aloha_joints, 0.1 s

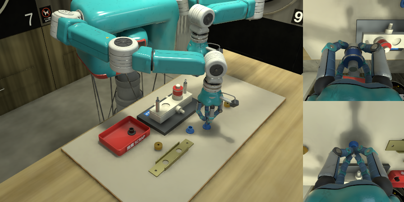R joints 94 6 -73 43 -92 87 -5, 541 42 836, 0 1 -100, -49 -87 -1, 8, tips 0 -10 123, 11 0 123, 0 11 123, -10 0 123. L joints 91 47 -66 117 -81 94 60, 376 111 927, 0 0 -100, 87 -49 0, 35, tips 0 24 124, 25 0 122, 0 -25 124, -24 0 123. Torso joints 345. Base. Camera 1110 -539 1477, -69 42 -58, 52 85 -1
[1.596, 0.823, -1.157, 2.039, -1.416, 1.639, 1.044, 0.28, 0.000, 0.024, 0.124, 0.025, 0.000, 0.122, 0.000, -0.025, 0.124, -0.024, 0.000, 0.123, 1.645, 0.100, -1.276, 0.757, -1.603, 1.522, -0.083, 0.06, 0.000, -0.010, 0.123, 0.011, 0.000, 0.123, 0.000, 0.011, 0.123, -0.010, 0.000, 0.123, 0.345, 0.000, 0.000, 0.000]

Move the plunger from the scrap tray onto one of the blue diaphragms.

[1.596, 0.823, -1.157, 2.039, -1.416, 1.640, 1.044, 0.16, 0.000, 0.013, 0.120, 0.013, -0.001, 0.118, -0.002, -0.010, 0.118, -0.011, -0.001, 0.118, 1.645, 0.100, -1.276, 0.757, -1.603, 1.521, -0.084, 0.00, 0.000, -0.006, 0.121, 0.005, 0.000, 0.120, 0.000, 0.003, 0.120, -0.002, 0.000, 0.120, 0.345, 0.000, 0.000, 0.000]
